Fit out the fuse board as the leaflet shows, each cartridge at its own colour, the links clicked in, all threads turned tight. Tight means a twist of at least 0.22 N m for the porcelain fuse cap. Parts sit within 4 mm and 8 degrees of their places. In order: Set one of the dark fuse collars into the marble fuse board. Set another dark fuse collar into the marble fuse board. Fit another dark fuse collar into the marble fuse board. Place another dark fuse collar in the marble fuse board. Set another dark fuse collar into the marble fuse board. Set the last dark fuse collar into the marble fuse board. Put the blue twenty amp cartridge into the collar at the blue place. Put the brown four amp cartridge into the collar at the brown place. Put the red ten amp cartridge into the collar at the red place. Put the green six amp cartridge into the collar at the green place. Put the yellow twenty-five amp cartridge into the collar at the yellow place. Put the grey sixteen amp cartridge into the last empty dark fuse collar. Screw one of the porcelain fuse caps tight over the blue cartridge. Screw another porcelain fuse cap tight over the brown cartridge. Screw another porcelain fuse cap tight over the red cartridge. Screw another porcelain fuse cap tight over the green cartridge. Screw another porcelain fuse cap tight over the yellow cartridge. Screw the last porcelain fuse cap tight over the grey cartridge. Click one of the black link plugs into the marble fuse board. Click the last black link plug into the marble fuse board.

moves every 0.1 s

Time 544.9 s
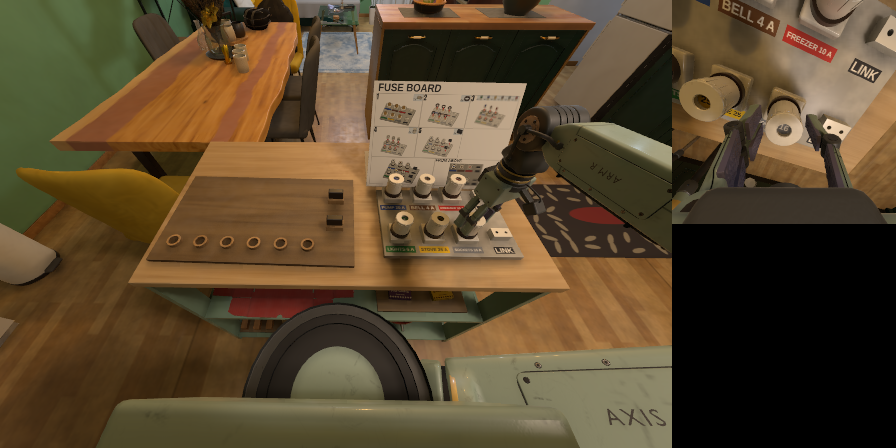C553 R587610337500600500594500535056e583538247 E501553

R499482500e504511497
R496466500e499499498
R488457501500498500500e498494501
R468463503500493500500e500498505
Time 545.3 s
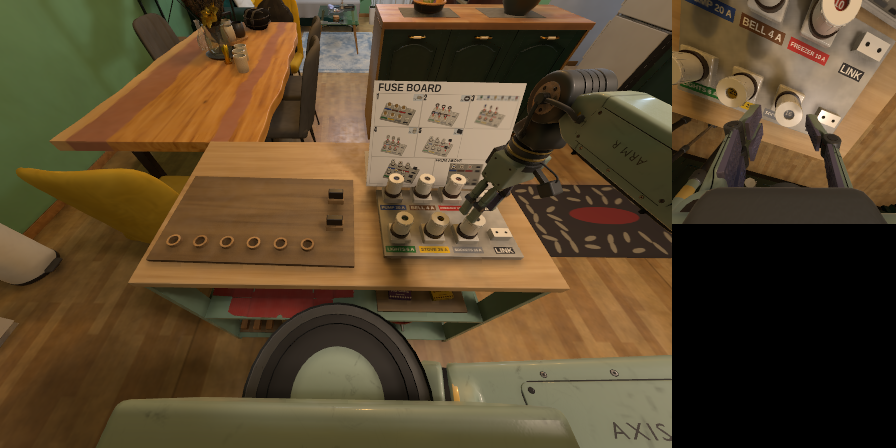C553 R583596337500600500593499536056e583539246 E501553

R449480505500486500500e500500510
R437495507499478500500
R435501507499472500500
R434505506500469501500
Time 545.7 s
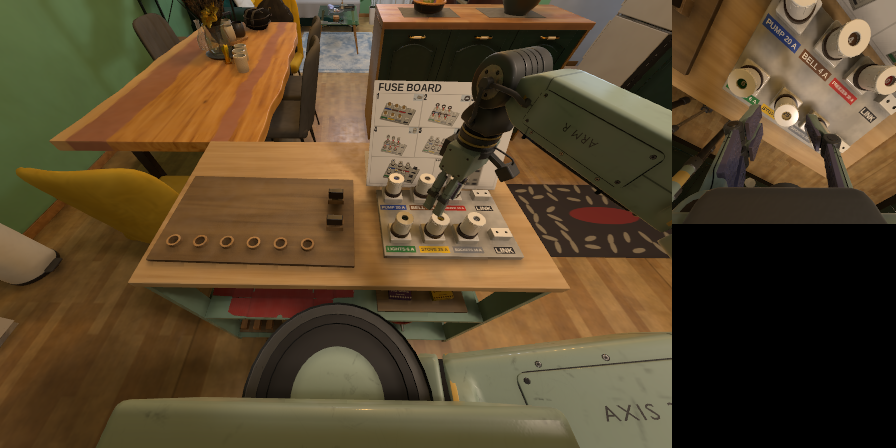C553 R562593339501600500580499560056e583538252 E501553

R434505506500469501500
R435505506500469501500e498504534
R435505507500469501500e496505540
R434505507500469501500e493505544
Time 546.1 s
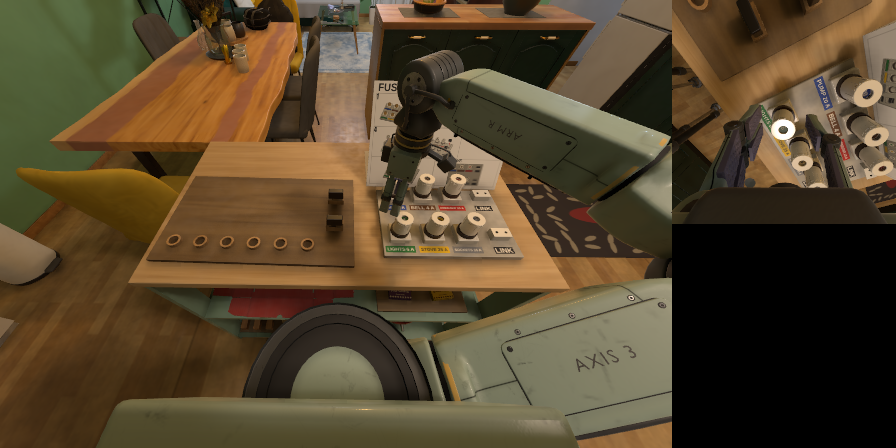C553 R531595342501600500541500591056e582540265 E501553

R435505506500470501500e489503546
R439508506500474501500e486503546
R445512505500480501500
R456517504500487500500
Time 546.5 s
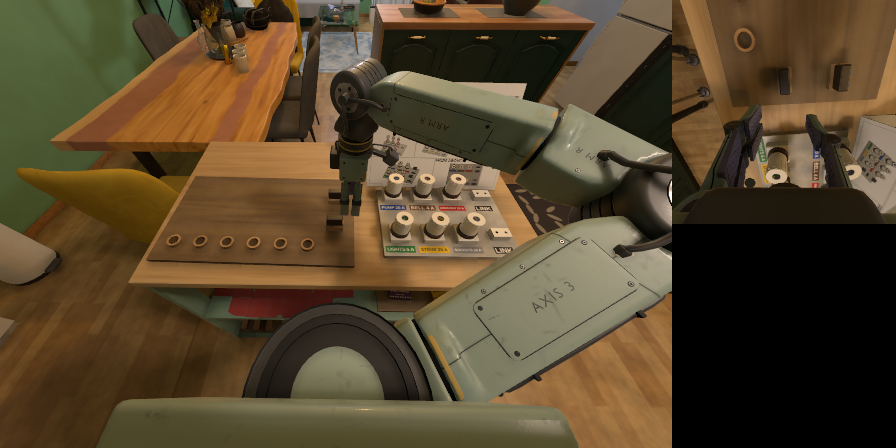C553 R507599345500600500508500600056e577540284 E501553

R468520503500493500500
R481520502
R491518501
R496513501
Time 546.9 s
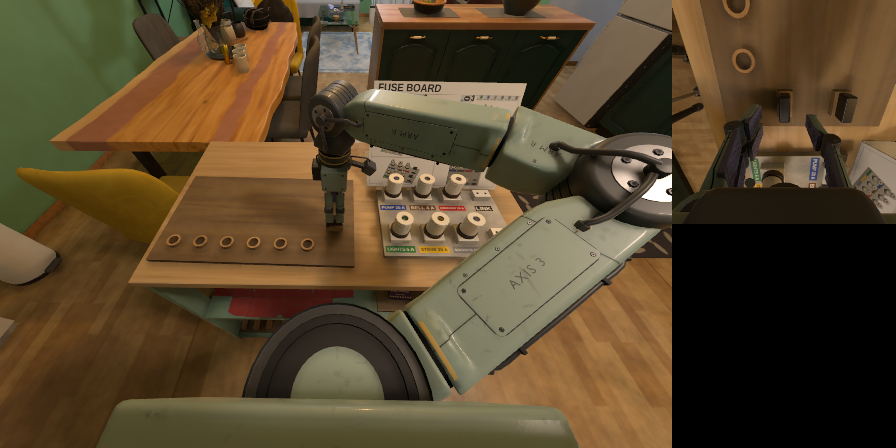C553 R500607346500600500504500600056e573542293 E501553

R499509500
R500505500
hold
hold
hold
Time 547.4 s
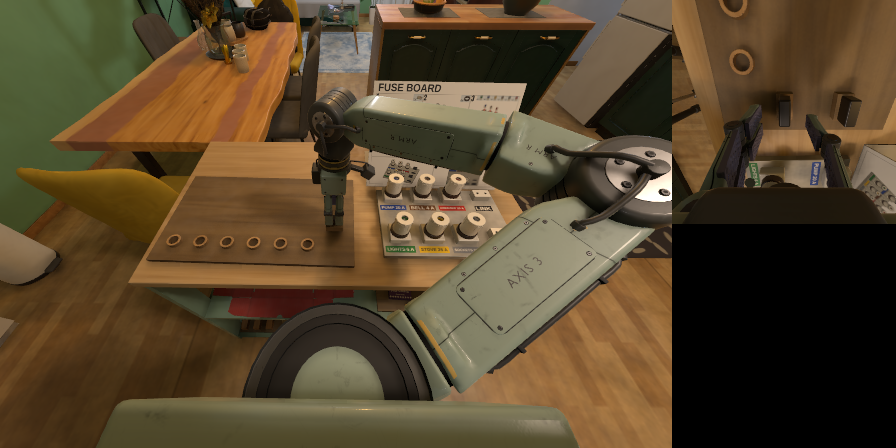C553 R499609346500600500504500600056e573543293 E501553

R500508501500500500476
R500516501500501500500
R500521501
R500519501
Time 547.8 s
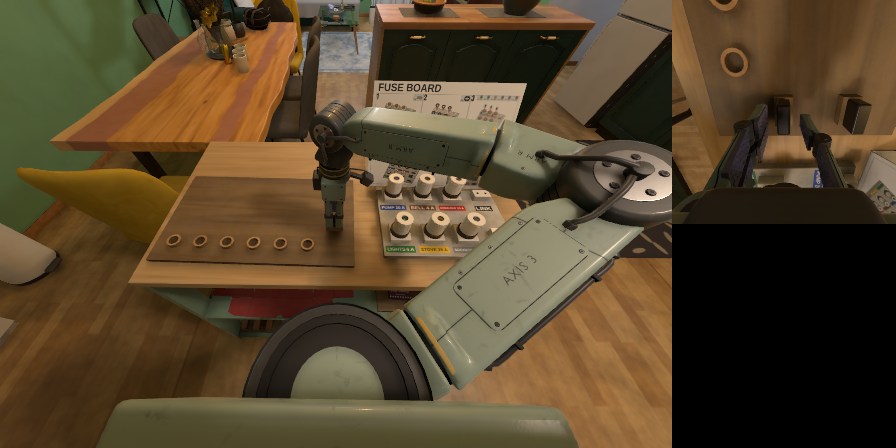C553 R499615346500600500505500600037e573545294 E501553

R500514500e502510503
R500507499
R500503499
hold
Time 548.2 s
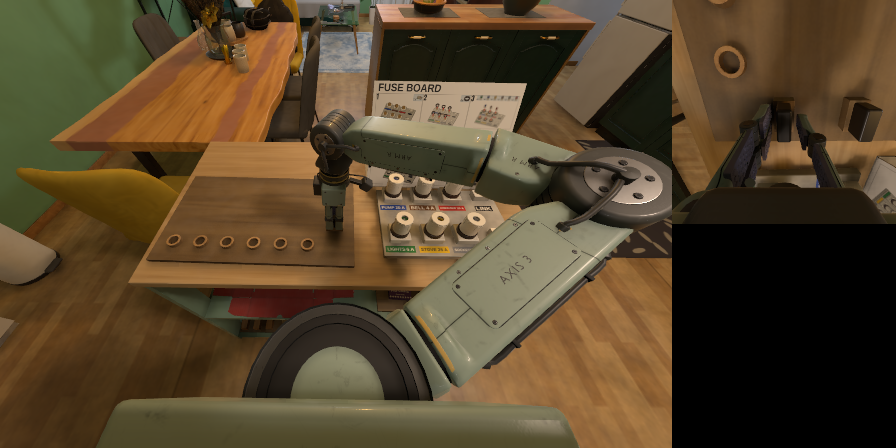C553 R499618346500600500505500600032e574547295 E501553

hold
hold
R500500500500500500468
hold
hold
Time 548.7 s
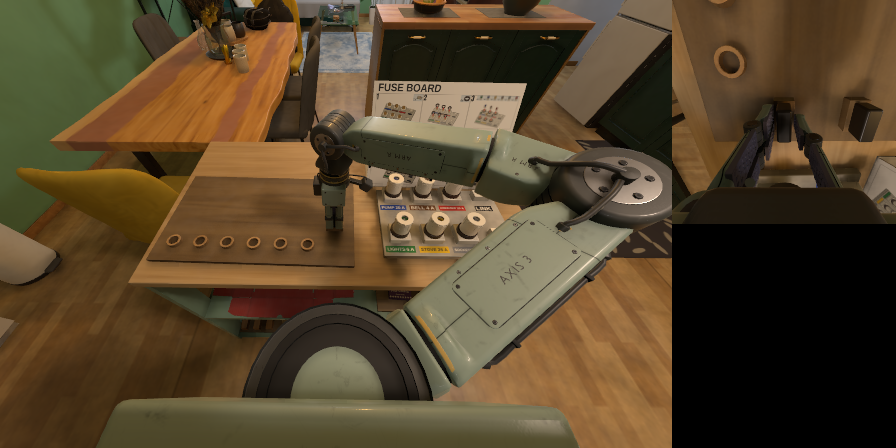C553 R499618346500600500505500600022e574547295 E501553

hold
hold
hold
hold
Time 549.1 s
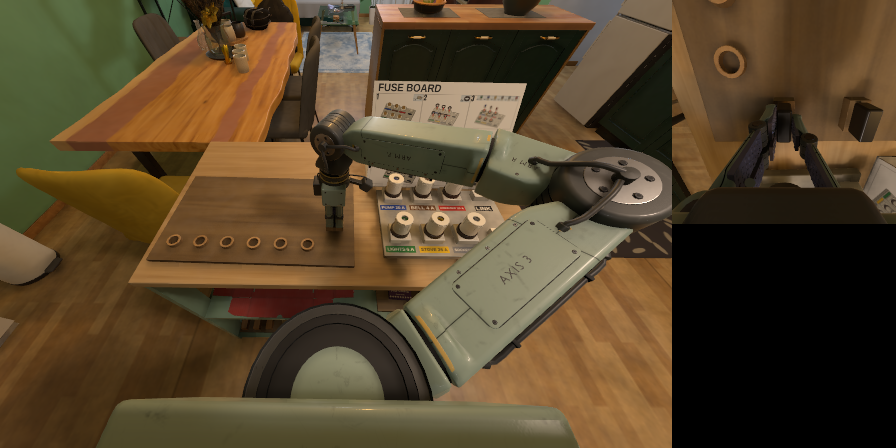C553 R499618346500600500505500600017e574547295 E501553

hold
hold
hold
hold
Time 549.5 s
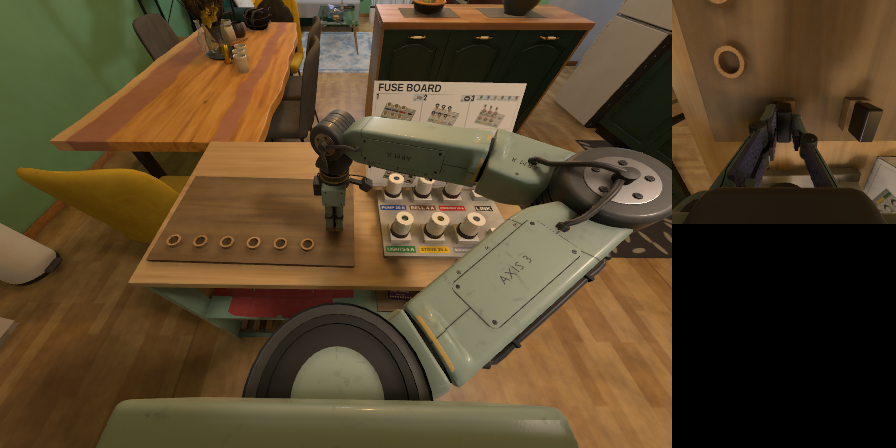C553 R499618346500600500505500600017e574547295 E501553

hold
R500490500
R501479501
R502461501
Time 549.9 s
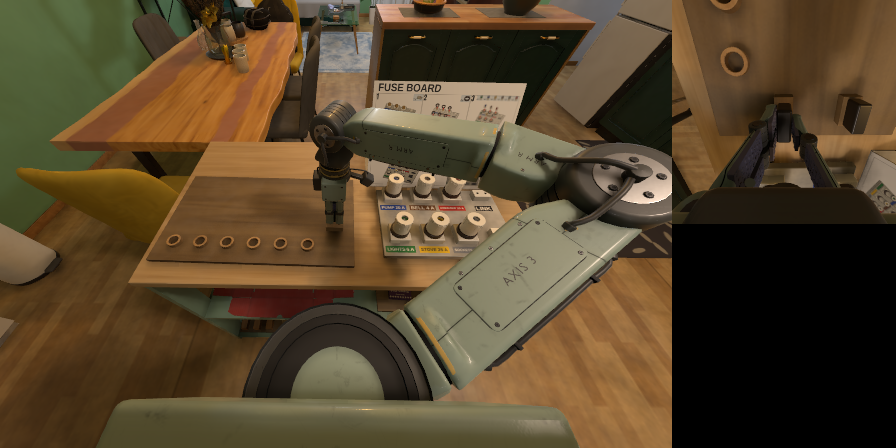C553 R500613346500600500505500600017e574546295 E501553

R506449502
R524449506
R543460510e511495475
R558475514e516505472
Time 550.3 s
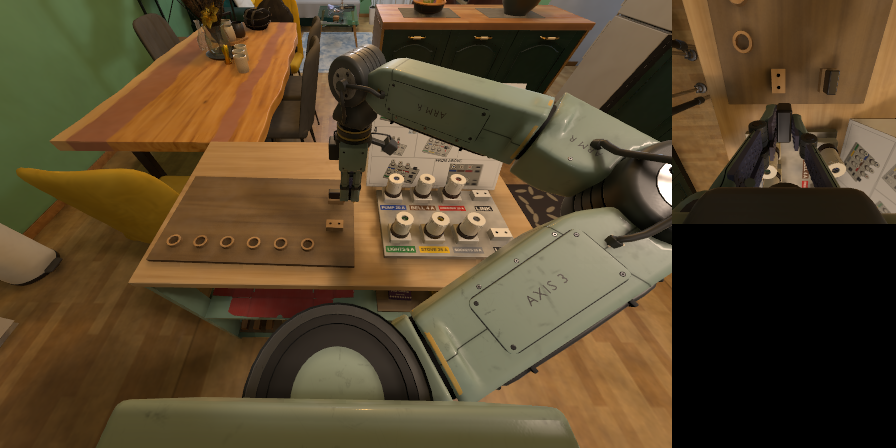C553 R509595348500600500505500600017e575539287 E501553

R565488516500499500500e516511474
R569497516
R568500516
R568501516
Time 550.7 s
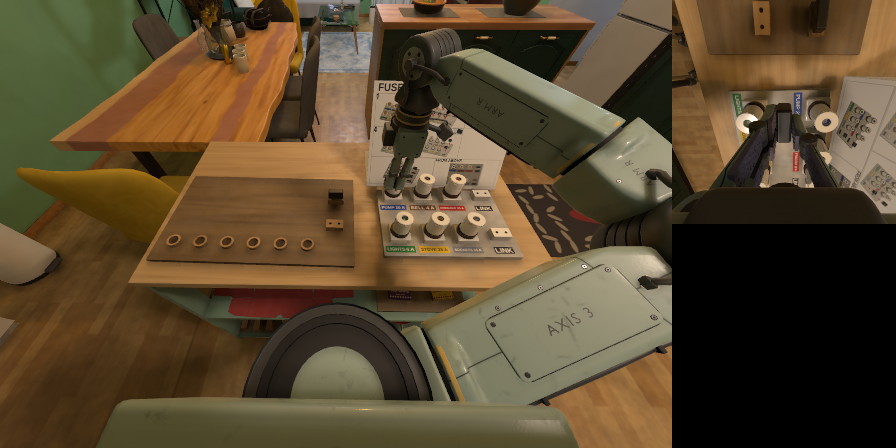C553 R536592354499600500504500600017e581544277 E501553

R569501516
R568501516500499499500
R568501516
R569502517
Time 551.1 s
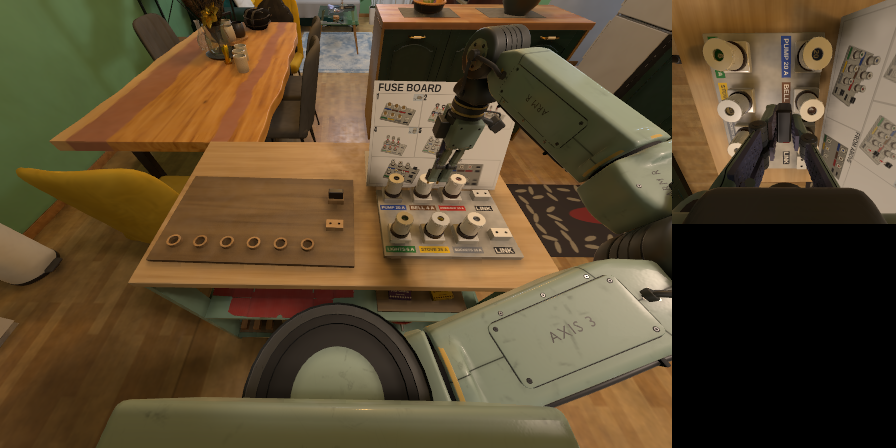C553 R564592361499600500503500600017e583547274 E501553

R568502516
R569501516
R568502516501499499500
R565509516
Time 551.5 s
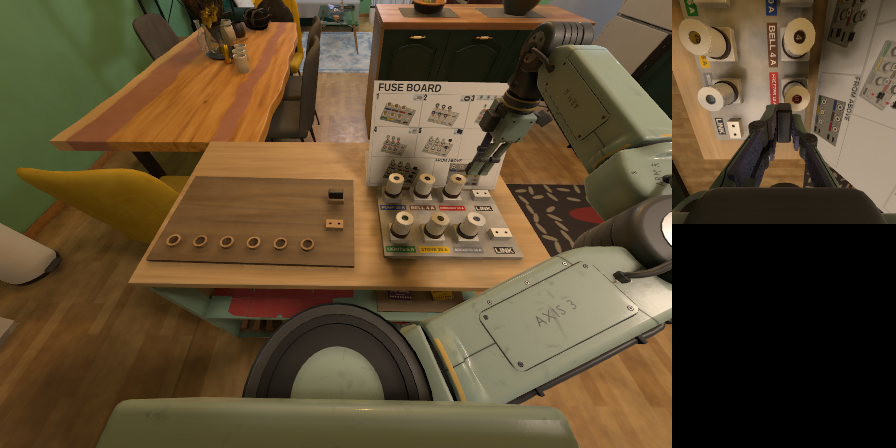C553 R595592368498600500503500600017e582549279 E501553

R561518515
R545528511
R527533507
R512531503
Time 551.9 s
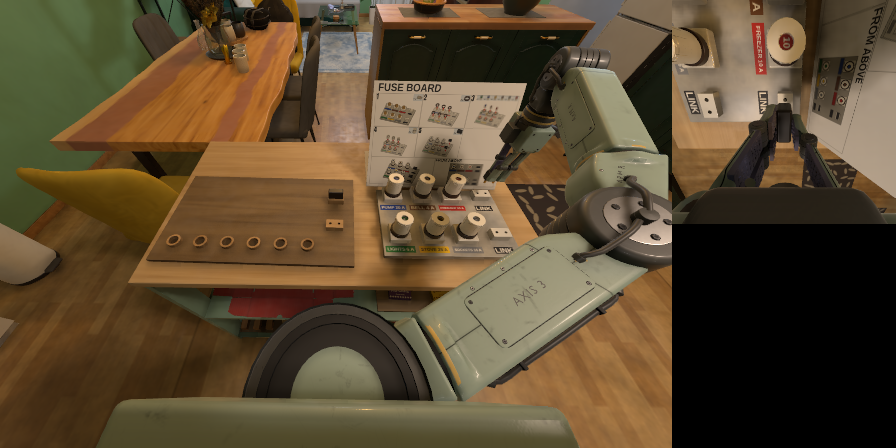C553 R611603372499600500503500600017e580555288 E501553

R504525501
R501518500500500499500
R500512500
R500506501
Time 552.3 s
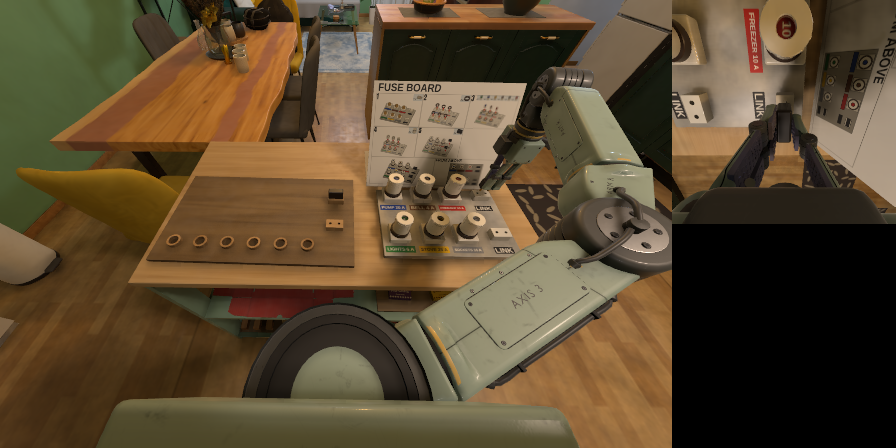C553 R611610372500600500503500600017e581559287 E501553

R500503500
R500501500
hold
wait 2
R499502501
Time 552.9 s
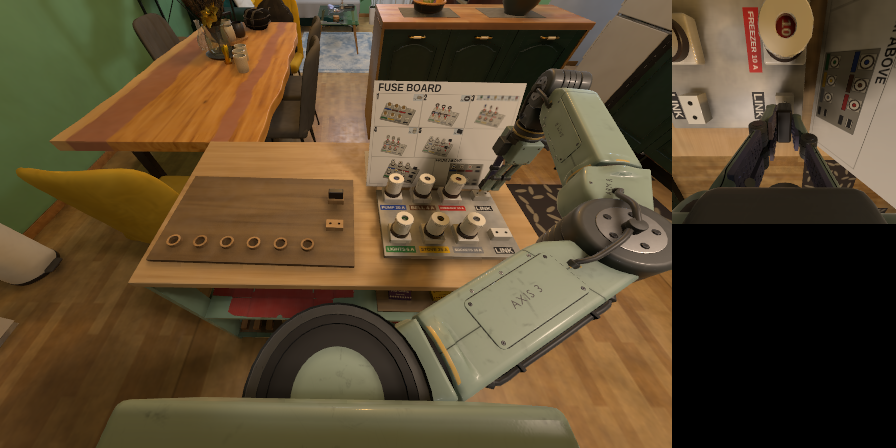C553 R611610372500600500503500600017e581559287 E501553

R499505502
R499506501
R500506500
R500506500
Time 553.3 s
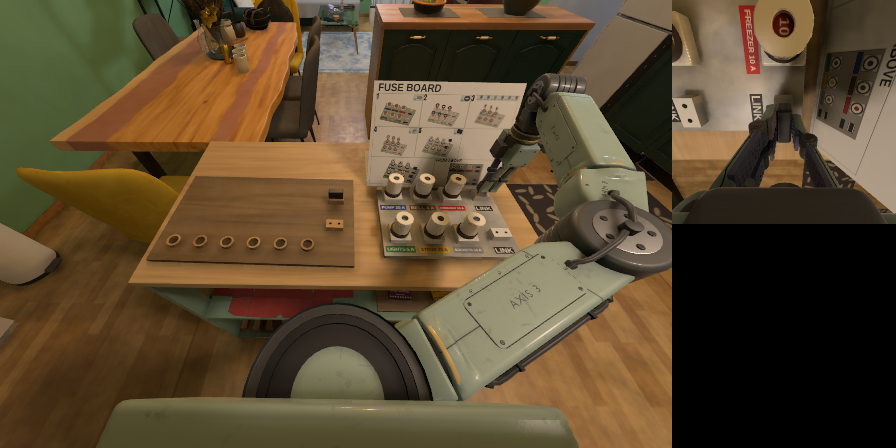C553 R611613372500600500503500600017e581560287 E501553

R500505500
hold
R500503501
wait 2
R500505500
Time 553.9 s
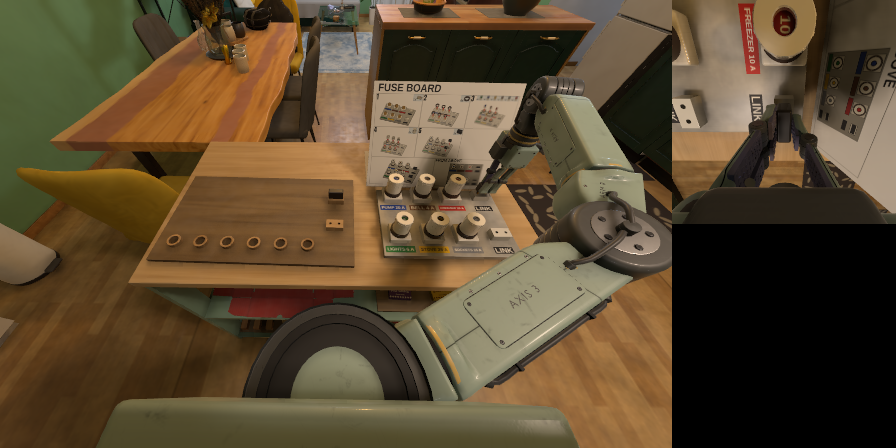C553 R611614372500600500502500600017e581561287 E501553

R500508500
R500511500
R500512500
R500513500
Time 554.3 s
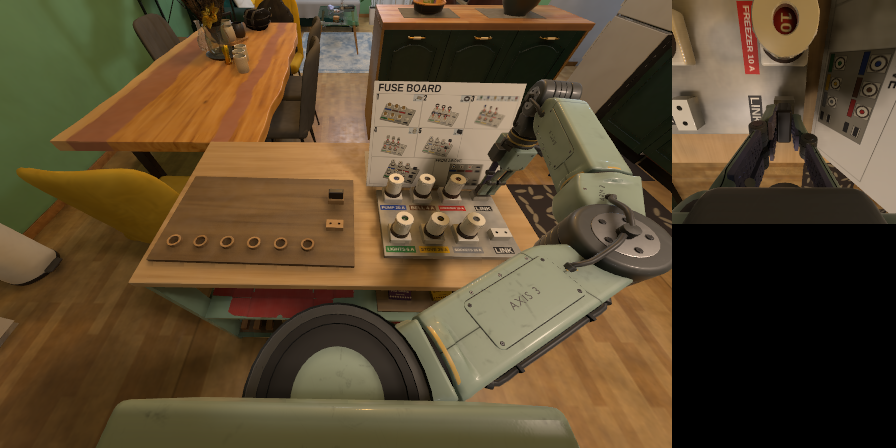C553 R611615372500600501502499600017e582562287 E501553

R500516500
hold
hold
hold
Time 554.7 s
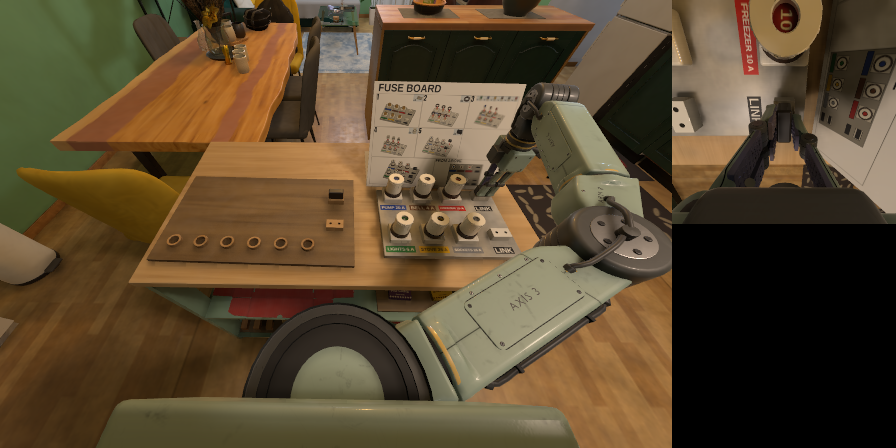C553 R611616372500600501502499600017e582562287 E501553

R501508500
R500504500
R500501500
R500498499
R500497499
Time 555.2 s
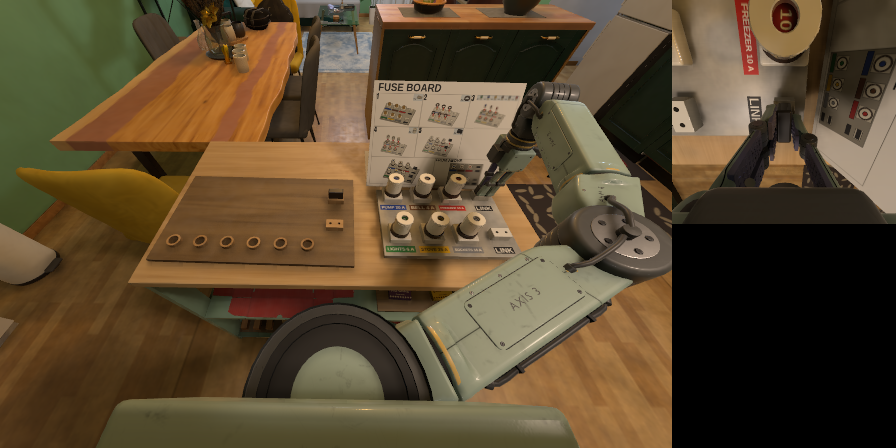C553 R611616372500600500502500600017e582562286 E501553

hold
hold
R500497500500500500515
hold
hold
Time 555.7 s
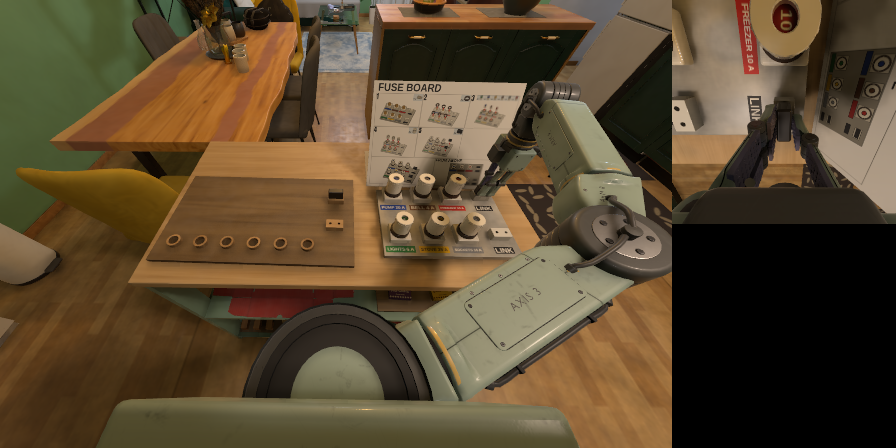C553 R611615372500600500502500600022e582561286 E501553

hold
R500501500
hold
hold
hold
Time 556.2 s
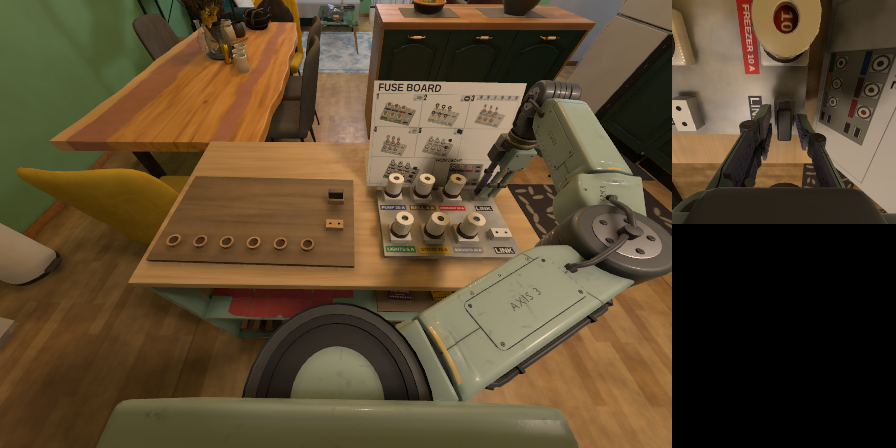C553 R611615372500600500502500600032e582561286 E501553

R500492500
R499481500
R490466500
R477458500e498482498
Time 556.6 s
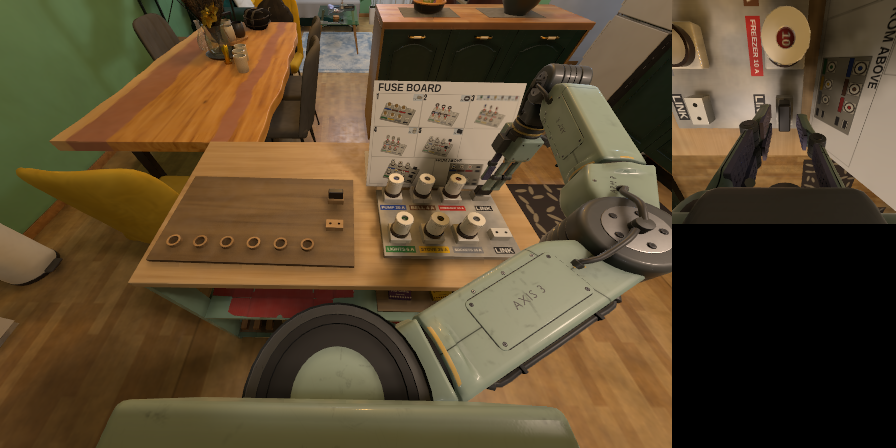C553 R608606372500600500502500600032e581558286 E501553

R458464500
R443477499
R434490498
R433497498499501501500
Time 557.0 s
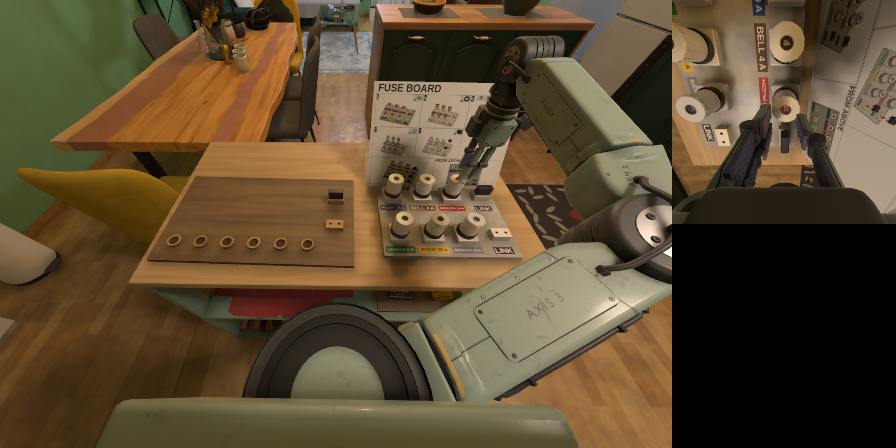C553 R585597372501600501502499600032e582552283 E501553

R433500499
R432501499
R432501499500501501500
R431501499
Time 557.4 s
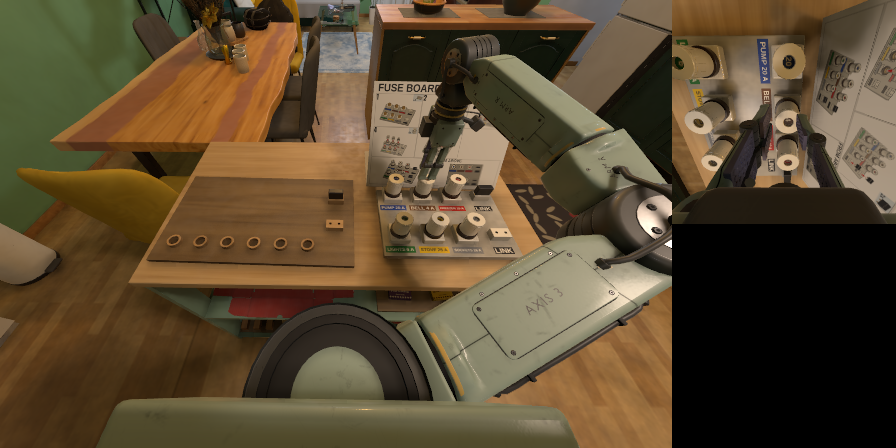C553 R557597371501600500504499600032e580550284 E501553

R430500499e491498518
R431500499
R431501499
R434501499500501501500
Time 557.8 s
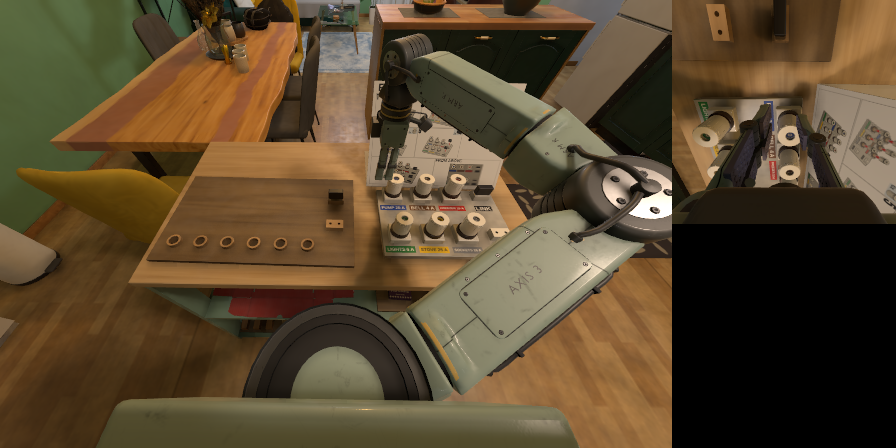C553 R529597371501600500504500600032e576548293 E501553

R435503499
R438507499
R450513499
R463518499
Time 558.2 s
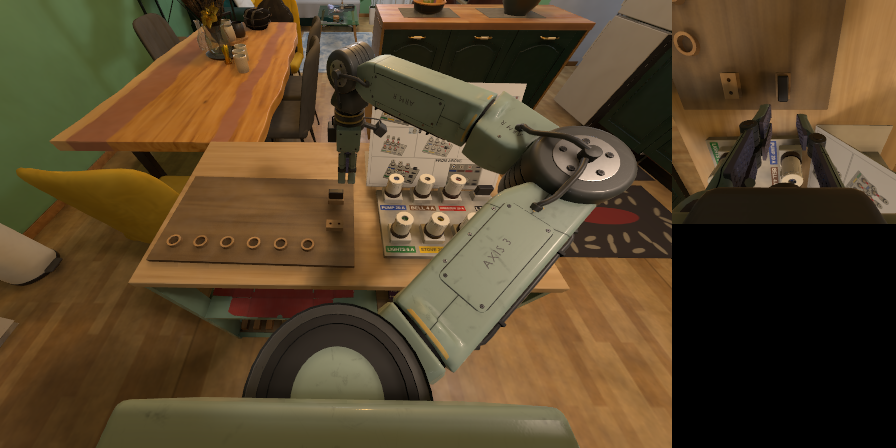C553 R506601371501600500505500600032e568546303 E501553

R476520499
R487519500
R495514500e500512505
R499510500e501508502
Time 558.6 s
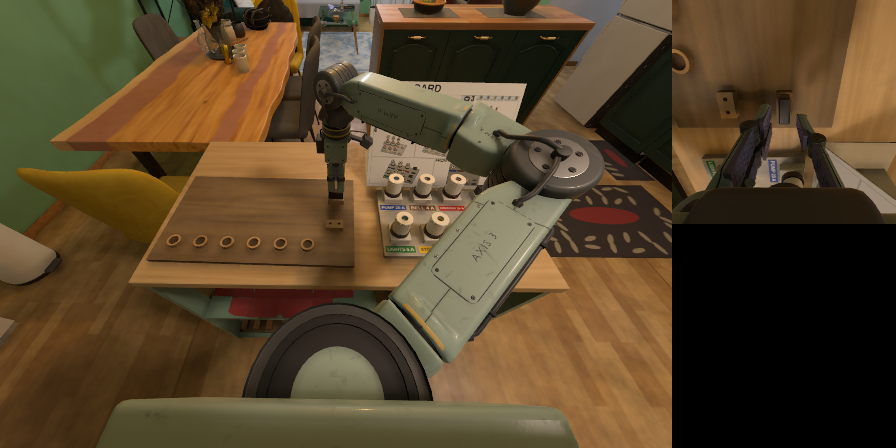C553 R501608371500600500505500600032e565549308 E501553

R500506500e500503501
Re500501500
hold
hold
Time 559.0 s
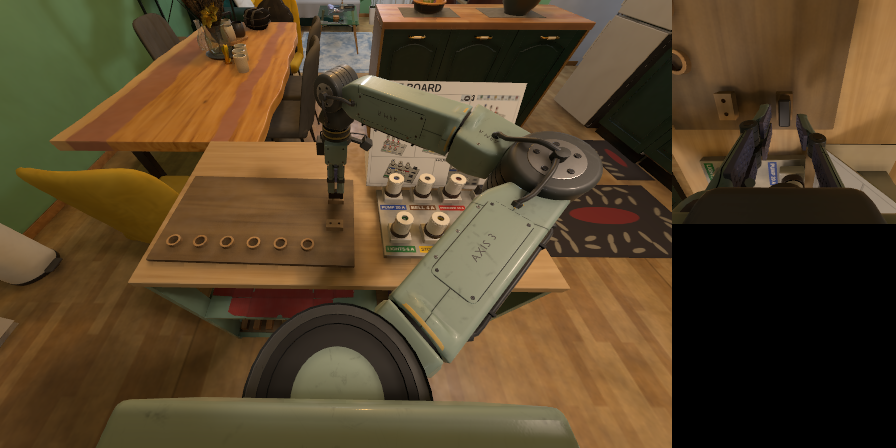C553 R501609371500600500505500600032e566550308 E501553

hold
R500508501
R499516502
R499521501
R500520500
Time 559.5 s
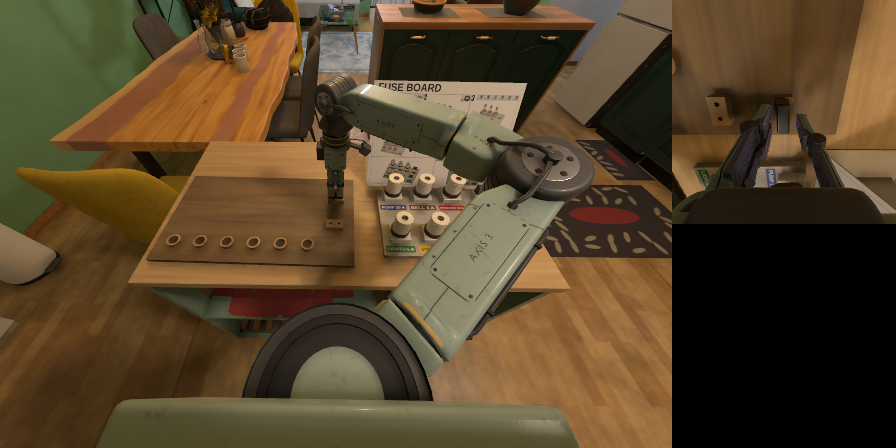C553 R500614371500600500505500600032e566553308 E501553

R500514500500501500500
R500508500
R500502500500500500500
hold
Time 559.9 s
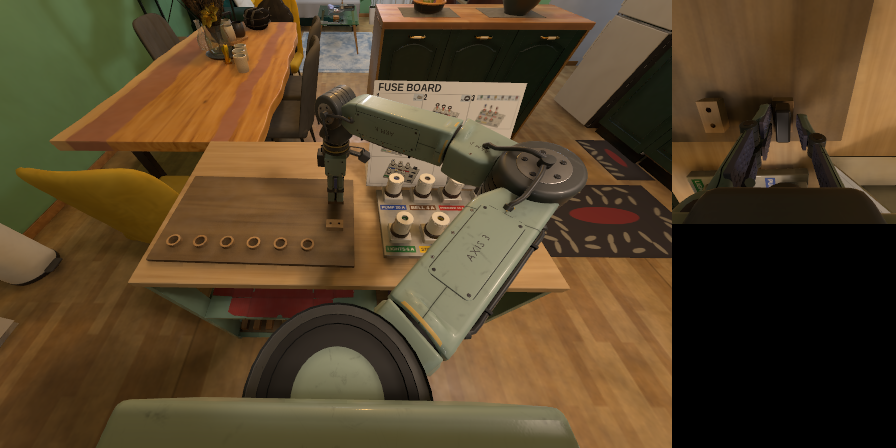C553 R500618371500600500505500600032e566554309 E501553

R500500500
hold
R500500500500500500468
hold
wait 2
